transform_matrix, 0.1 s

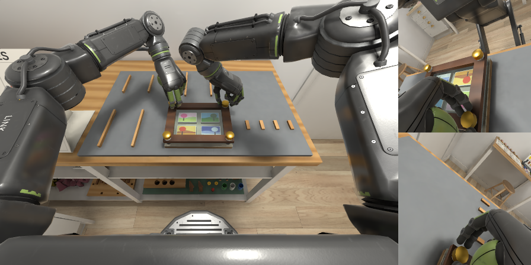R 505 -98 73, 0 -2 -100, -2 -100 2, 25, tips 15 25 124, 23 65 125, 7 66 125, -11 43 56, -22 42 51. L 507 98 74, -1 1 -100, 84 54 0, 24, tips 13 -28 124, 24 -68 125, 5 -66 125, -11 -43 56, -22 -42 50. Base. Head 0 54. Camera 98 0 450, 59 0 -81, 0 -100 0
right matrix: 1.000 -0.018 -0.003 0.505 -0.018 -1.000 -0.016 -0.098 -0.003 0.016 -1.000 0.073; gripper: 0.025; thumb: 0.015 0.025 0.124; index: 0.023 0.065 0.125; middle: 0.007 0.066 0.125; ring: -0.011 0.043 0.056; little: -0.022 0.042 0.051
left matrix: -0.540 0.842 -0.005 0.507 0.842 0.540 0.005 0.098 0.007 -0.001 -1.000 0.074; gripper: 0.024; thumb: 0.013 -0.028 0.124; index: 0.024 -0.068 0.125; middle: 0.005 -0.066 0.125; ring: -0.011 -0.043 0.056; little: -0.022 -0.042 0.050
base: 0.000 0.000 0.000
head: -0.003 0.942

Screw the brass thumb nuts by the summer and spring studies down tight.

right matrix: 0.924 0.383 -0.008 0.504 0.382 -0.924 -0.010 -0.097 -0.011 0.006 -1.000 0.073; gripper: 0.026; thumb: 0.015 0.025 0.123; index: 0.024 0.066 0.125; middle: 0.007 0.068 0.124; little: -0.021 0.041 0.051
left matrix: -0.826 0.564 0.001 0.506 0.564 0.826 0.004 0.098 0.002 0.004 -1.000 0.074; gripper: 0.028; thumb: 0.014 -0.027 0.124; index: 0.024 -0.070 0.125; middle: 0.005 -0.069 0.125; little: -0.021 -0.041 0.051
head: 0.000 0.941
